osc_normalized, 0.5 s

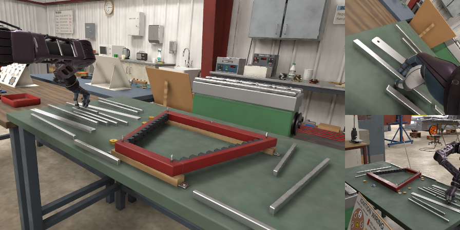R 596 33 19, 0 0 -100, 97 -23 0, 19, tips 13 23 104, 20 55 106, 5 55 106, -8 34 56, -18 32 50. Base. Camera -349 -814 335, 90 33 -27, 36 -93 7

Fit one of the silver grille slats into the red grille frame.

[0.000, 0.000, 0.000, 0.000, 0.000, 0.000, 1.00, 0.001, 0.021, 0.000, 0.001, -0.040, -0.002, 0.000, -0.040, -0.002, 0.000, 0.000, 0.000, 0.000, 0.000, 0.000, 0.000, 0.000, 0.000]
